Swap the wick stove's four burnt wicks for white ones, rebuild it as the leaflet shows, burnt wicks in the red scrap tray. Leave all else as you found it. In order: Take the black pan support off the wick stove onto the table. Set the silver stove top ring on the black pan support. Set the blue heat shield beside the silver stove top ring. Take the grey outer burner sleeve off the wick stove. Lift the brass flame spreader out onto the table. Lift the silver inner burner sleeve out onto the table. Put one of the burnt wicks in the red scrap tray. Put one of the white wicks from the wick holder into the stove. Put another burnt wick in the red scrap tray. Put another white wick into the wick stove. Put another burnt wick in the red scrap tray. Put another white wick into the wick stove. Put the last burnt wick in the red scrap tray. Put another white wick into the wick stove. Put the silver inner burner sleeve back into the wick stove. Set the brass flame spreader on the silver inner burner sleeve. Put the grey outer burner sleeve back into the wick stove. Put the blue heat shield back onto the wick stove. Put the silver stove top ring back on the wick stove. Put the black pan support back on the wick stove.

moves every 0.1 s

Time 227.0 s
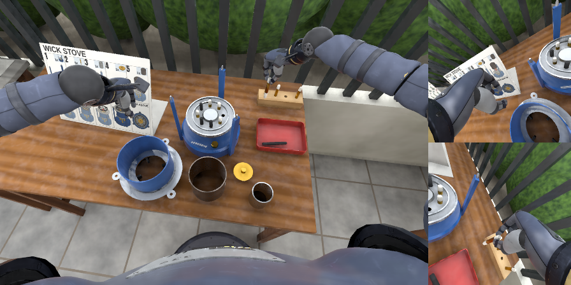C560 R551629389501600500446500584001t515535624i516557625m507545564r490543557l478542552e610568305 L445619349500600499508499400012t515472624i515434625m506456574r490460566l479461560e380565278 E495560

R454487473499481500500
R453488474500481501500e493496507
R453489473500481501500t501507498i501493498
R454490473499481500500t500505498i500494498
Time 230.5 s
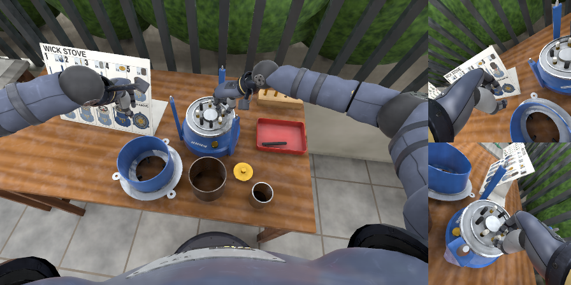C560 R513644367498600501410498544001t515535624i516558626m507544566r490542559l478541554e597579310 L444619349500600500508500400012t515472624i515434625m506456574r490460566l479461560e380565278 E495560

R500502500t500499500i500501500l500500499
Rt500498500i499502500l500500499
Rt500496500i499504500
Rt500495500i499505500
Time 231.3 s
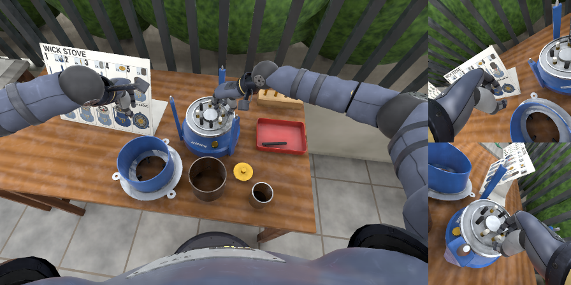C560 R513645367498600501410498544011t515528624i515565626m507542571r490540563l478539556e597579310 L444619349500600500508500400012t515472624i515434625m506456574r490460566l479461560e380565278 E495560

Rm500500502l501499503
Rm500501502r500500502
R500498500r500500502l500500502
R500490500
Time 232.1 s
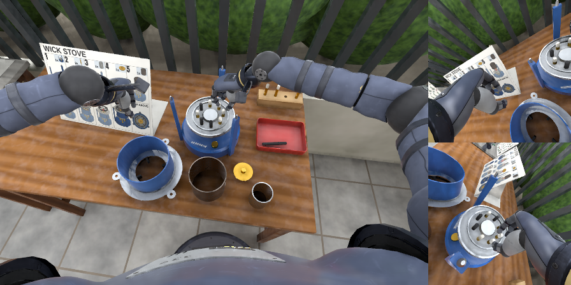C560 R511635366499600501415498552012t515528624i515566626m506543574r490540566l478539559e599575310 L444619349500600500508500400012t515472624i515434625m506456574r490460566l479461560e380565278 E495560

R487484486499516499500
R484489483500516499500
R483495482500516499500
R484503483499517500500
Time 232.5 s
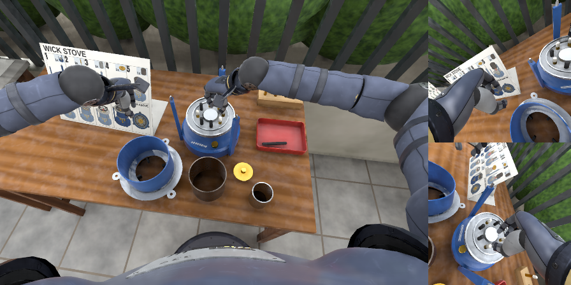C560 R505631359500600501430500571012t515528624i515566626m506543574r490540566l478539560e598575311 L444619349500600500508500400012t515472624i515434625m506456574r490460566l479461560e380565278 E495560

R486509485499516500500
R491511491500512500500
R496510496500509500500
R499506498
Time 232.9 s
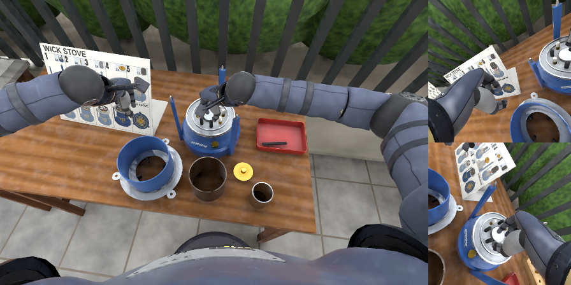C560 R502635355500600500443500582012t515528624i515566626m506543574r490540566l478539560e594580311 L444619349500600500508500400012t515472624i515434625m506456574r490460566l479461560e380565278 E495560

R500503499
hold
hold
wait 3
R501507500
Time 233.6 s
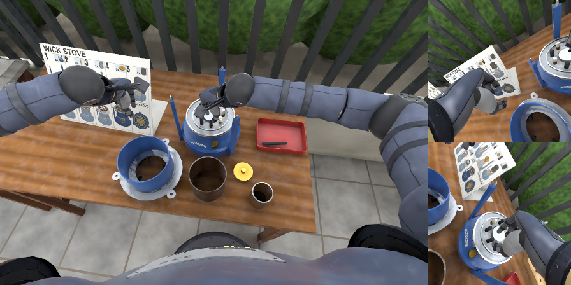C560 R502636355500600500443500582012t515528624i515566626m506543574r490540566l478539560e593581311 L444619349500600500508500400012t515472624i515434625m506456574r490460566l479461560e380565278 E495560

R501514500
R501517499e498505499
R500514499t500504500i500495500
R500511500t500505500i500494500
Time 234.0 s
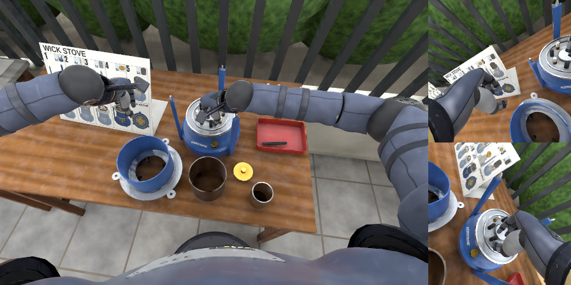C560 R502641355500600500443500582011t515529624i515565626m506543574r490540566l478539560e593583310 L444619349500600500508499400012t515472624i515434625m506456574r490460566l479461560e380565278 E495560

R500509500i500494500
R500505500t500504500i501493500
Rt500504500i501494500
Rt500504500i501493500
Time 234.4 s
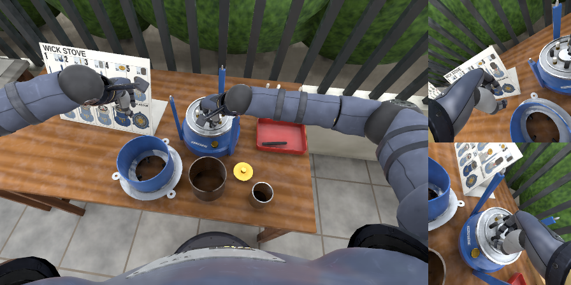C560 R502644355500600500443500582002t515534624i516558626m506543574r490540566l478539560e592584310 L444619349500600500508500400012t515472624i515434625m506456574r490460566l479461560e380565278 E495560

Rt500502499i500496498
Rt500506498i501492497m500500498r500500498l501501499
Rt501510496i502488494m501500497r500500497l501500497
Rt501511496i502488495
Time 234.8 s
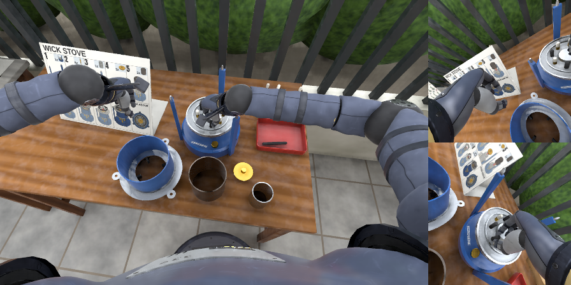C560 R502644355500600500443500582001t515534624i516557626m506544573r490540565l479539559e592584310 L444619349500600500508500400012t515472624i515434625m506456574r490460566l479461560e380565278 E495560

Rt501512497i502487496m500500497r500500497l501500497
R500498499i502488496m500500497r500500497l501500497
R500491500t501511497m500500497
R500481500i502487495m500500497r500500497l500500498
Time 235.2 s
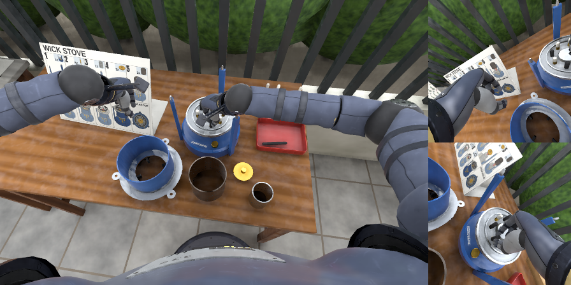C560 R502643355500600500443500582000t515535624i516557626m506544570r490540561l479539555e593583310 L444619349500600500508500400012t515472624i515434625m506456574r490460566l479461560e380565278 E495560

R500469500m500500497l500500498
R500460500500501499500
R500453500501501498500i502488496m500500497r500501498l500501498e501476510
R501452500502501496500e499474511
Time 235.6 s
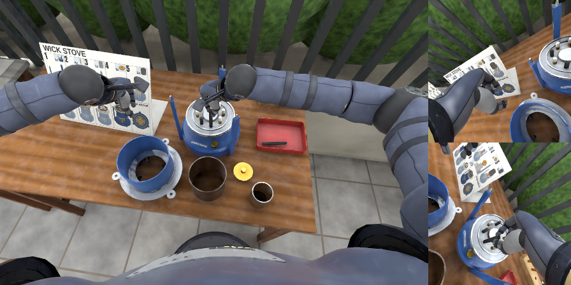C560 R502627355501600501444500583001t515534624i516556626m506544566r490540559l479539553e594576313 L444619349500600500508500400012t515472624i515434625m506456574r490460566l479461560e380565278 E495560

R509462501502502495500e502478507
R518476502502503494500t502512496m500501498r500501499l500501499e507484502
R530495504503504493500e515491495
R539512506504504492500e520497490
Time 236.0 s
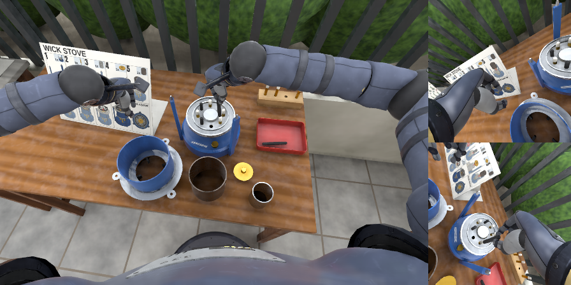C560 R510616356510599505447501585001t515535624i516556626m507545564r491541557l479541551e597569314 L445619349500600500508500400012t515472624i515434625m506456574r490460566l479461560e380565278 E495560

R544521506504504491500t502511497m500500499r499501499l500501499
R544523506505504491500
R544524506505505491500
R544524506505505491500r500501499
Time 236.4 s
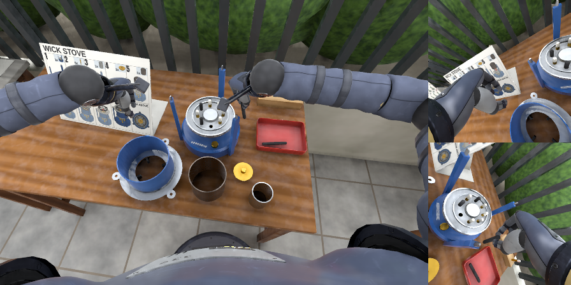C560 R529625359523597510453502588001t515534624i516556626m507545563r490542556l478542551e606571307 L444619349500600499508499400012t515472624i515434625m506456574r490460566l479461560e380565278 E495560

R544524506504505491500
R544524506505504491500
R544524506505504491500e514501487
R544524507505505491500
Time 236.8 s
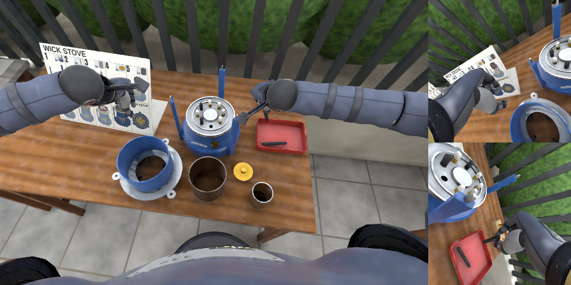C560 R549636362536592515459501591001t515534624i516556626m507545563r490543556l478542550e614572301 L444619349500600500508500400012t515472624i515434625m506456574r490460566l479461560e380565278 E495560

R541526507504505491500
R536529505504504491500
R524527503504503493500
R511522501503502495500
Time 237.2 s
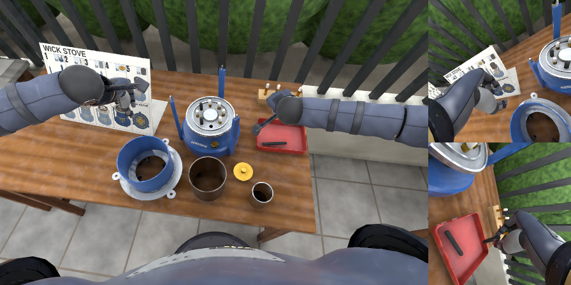C560 R564647364548586517465501594001t515534624i516556626m507545563r490543556l478542550e616576297 L444619349500600500508500400012t515472624i515434625m506456574r490460566l479461560e380565278 E495560

R503513500
hold
hold
hold
hold
